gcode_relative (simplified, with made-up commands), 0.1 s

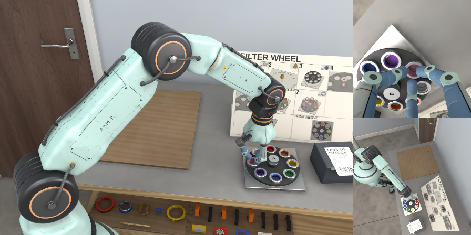R 277 -507 59, -1 0 -100, 97 25 0, 16, tips 0 -17 146, 14 8 147, -14 8 147. Base. Camera -483 -313 829, 78 5 -63, 5 -100 -2

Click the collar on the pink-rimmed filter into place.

G91 G1 X0.6 Y-0.2 Z-4.6 A0.0 B0.0 C0.0 S16.8
